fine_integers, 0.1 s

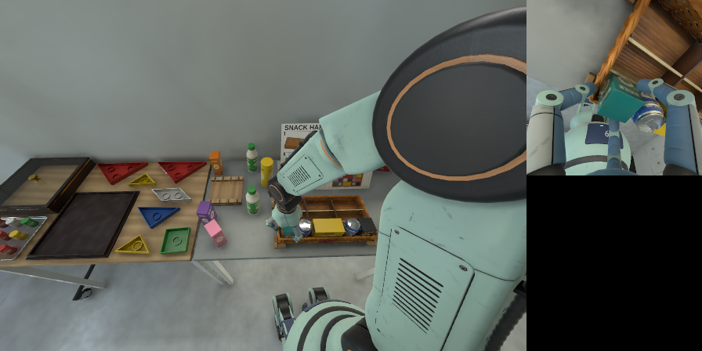R 286 80 877, -5 -10 -99, -10 -99 10, 69, tips 0 -38 146, 39 23 146, -39 22 146. Base. Camera 49 200 1490, 62 -9 -78, -14 -99 0
28597,7984,87746,30360,-1548,-704,6926,0,-3803,14617,3930,2254,14643,-3872,2202,14628,0,0,0

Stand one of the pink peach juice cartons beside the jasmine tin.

28611,7992,87761,30363,-1550,-697,6818,0,-4240,14590,3630,2054,14643,-3572,2102,14628,-17,-10,-1
